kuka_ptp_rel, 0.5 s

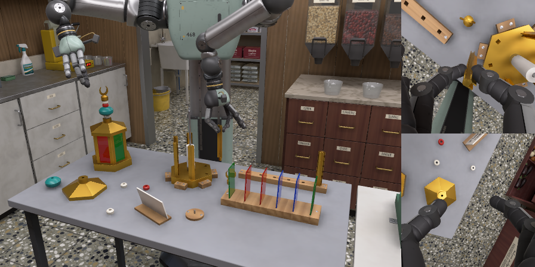R joints 129 75 -118 109 -71 20 111, 521 -360 1243, 26 35 -90, 91 22 35, 53, tips 0 -36 145, 23 103 129, 0 35 147, -23 103 129. L joints 102 8 -121 124 -71 -11 -49, 383 78 1036, 16 15 -98, 31 -94 -10, 3, tips 0 12 144, 23 -81 144, 0 -8 146, -23 -84 143. Torso joints 912. Base. Camera 1613 140 1489, -93 -10 -36, -10 99 -2

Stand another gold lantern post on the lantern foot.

R: PTP_REL {A1 -0.06, A2 -0.25, A3 0.03, A4 0.06, A5 0.09, A6 -0.04, A7 0.29}
R: GRIP(53.3)
L: PTP_REL {A1 -3.65, A2 -9.62, A3 0.02, A4 -6.90, A5 0.70, A6 -0.03, A7 -0.75}
L: GRIP(0.0)
L: SET_ring({ring_x 0.0, ring_y 6.2, ring_z 2.9})
